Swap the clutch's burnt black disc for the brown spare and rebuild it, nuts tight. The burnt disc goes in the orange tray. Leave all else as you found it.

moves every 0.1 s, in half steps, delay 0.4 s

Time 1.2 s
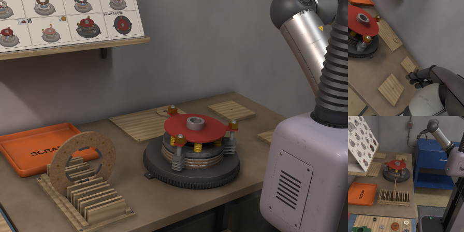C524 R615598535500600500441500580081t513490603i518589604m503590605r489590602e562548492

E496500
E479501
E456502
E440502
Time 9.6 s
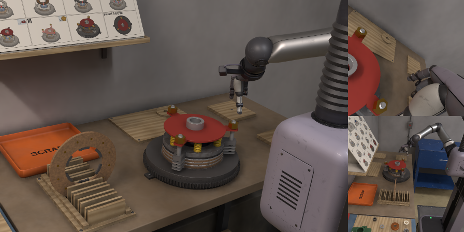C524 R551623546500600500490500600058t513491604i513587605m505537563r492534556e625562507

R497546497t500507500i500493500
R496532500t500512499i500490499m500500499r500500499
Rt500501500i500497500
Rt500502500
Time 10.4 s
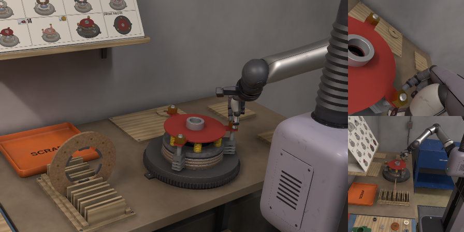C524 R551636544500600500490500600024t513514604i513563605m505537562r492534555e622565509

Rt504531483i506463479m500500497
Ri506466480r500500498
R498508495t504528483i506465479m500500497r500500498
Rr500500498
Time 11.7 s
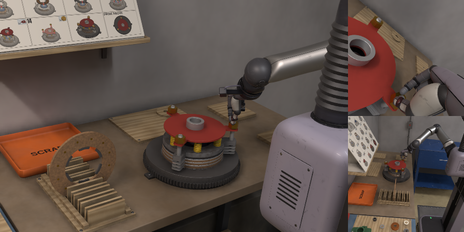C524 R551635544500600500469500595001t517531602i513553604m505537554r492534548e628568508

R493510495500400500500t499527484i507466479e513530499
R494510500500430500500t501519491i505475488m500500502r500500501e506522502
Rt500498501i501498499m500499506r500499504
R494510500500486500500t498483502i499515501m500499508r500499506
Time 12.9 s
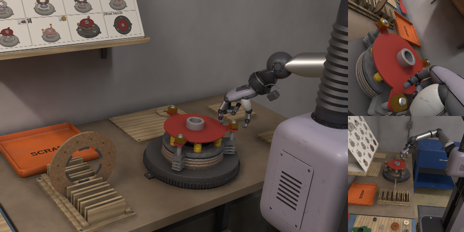C524 R551636543500600500403500526034t513506604i513569605m505536562r491533556e637578506

hold
R483504521498500499500
R465504538
R451504540
R447502528
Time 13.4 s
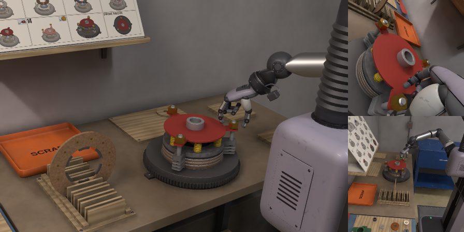C524 R551635543500600500403500526030t513510604i513569605m505536562r491533556e637578506

R450500505t499508501
R453502483t502512501
R468502463t508513501
R489502452t513511501
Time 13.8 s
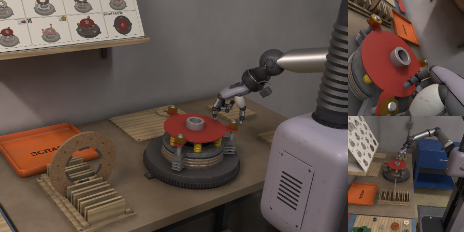C524 R546636549501600500403501526039t510501604i513569605m505536562r491533556e629574510

R517502459t511503500
R534500480t502498500
R538504503t498495500
R532504522
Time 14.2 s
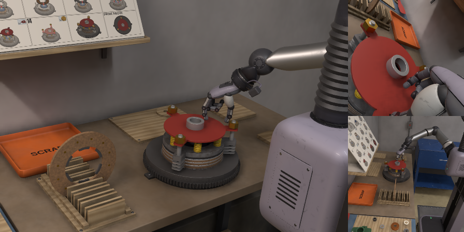C524 R540636544501600500403501526026t512514605i513569605m505536562r491533556e626571510

R516502535
R498502542
R476502538
R458502528t495504500
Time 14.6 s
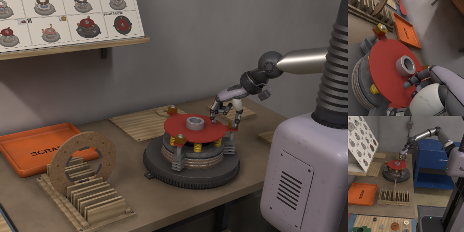C524 R547635543500600500404500526029t514511605i513569605m505536562r491533556e632574508

R451502508t495509500
R451500487t496516500
R464502466t503519500e502488494
R485500453t511518501e523494486
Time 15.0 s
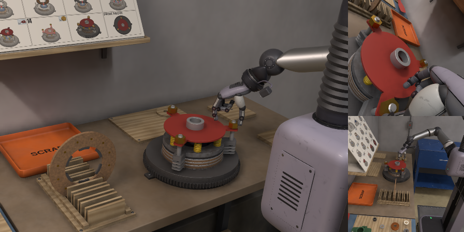C524 R546635548501600499404501526042t514498604i513569605m505536562r491533556e629573510

R515502459t513508500
R535500478t505498501
R538504503t501494501
R532504522t500493501
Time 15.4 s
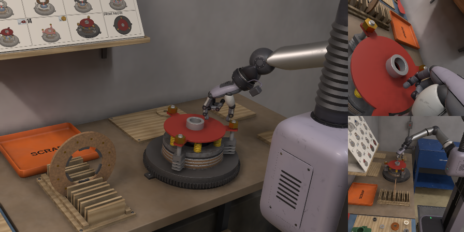C524 R540635545501600500403501526025t508515604i513569605m505536562r491533556e626571510

R515504537
R499502545t498497500
R476502538t497499499
R458502528t494503499
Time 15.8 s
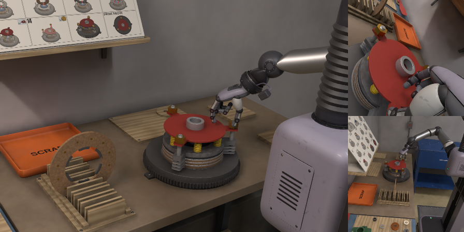C524 R547635543500600500404500526027t515513605i513569605m505536562r491533556e632573508

R452502506t494509500
R450500486t496514500
R462500465t503516500
R487502453t510515501
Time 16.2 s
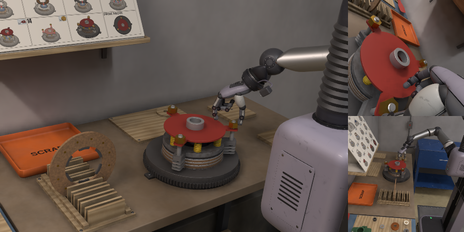C524 R546635548501600499404501526041t514499604i513569605m505536562r491533556e629573510

R518504457t513507501
R535502478t506499501
R538504503t502495500
R530504521
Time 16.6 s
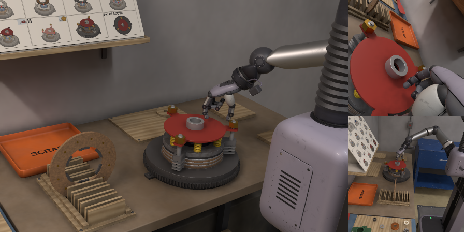C524 R540635545501600500403501526026t508514604i513569605m505536562r491533556e626570510

R513502536t499496500
R497502544
R477502540
R460502529t495504500
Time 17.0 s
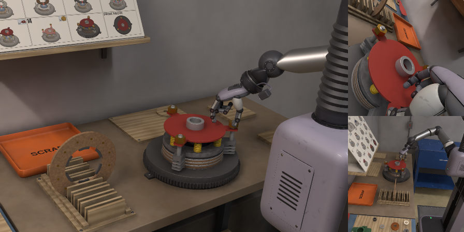C524 R547635543500600500404500526028t514512604i513569605m505536562r491533556e632572507

R452502506t494509500e475488509
R450504486t496515500
R466508467t502517500
R487506458t509518501
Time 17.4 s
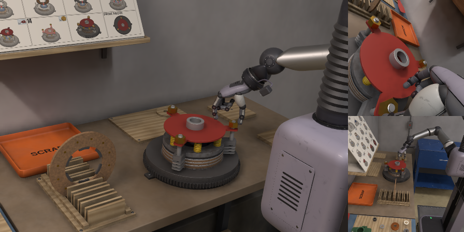C524 R546635548501600499404501527041t514499604i513569605m505536562r491533556e628571509

R510506459t517517502
R532506470t518506501
R538502498t505497500
R532502522t500493500
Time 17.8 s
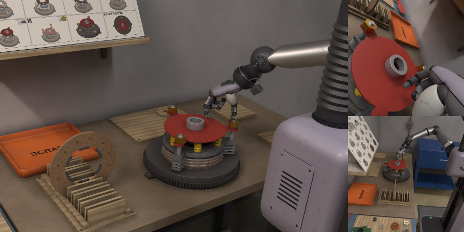C524 R541634546500600500403500526026t499514602i513569605m505536562r491533556e625569510

R515504537t498492501
R497502544t497494501
R479504541t494496500
R462504530t491501500
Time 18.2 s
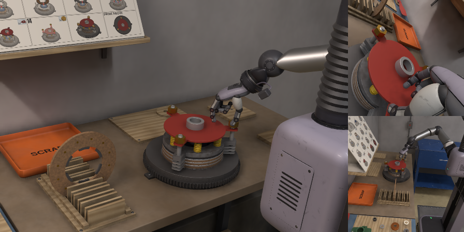C524 R547634543500600500403500526024t516516604i513569605m505536562r491533556e632572507

R453504509t490508500
R453504489t490514500
R468508472t495516500
R486506462t500523500
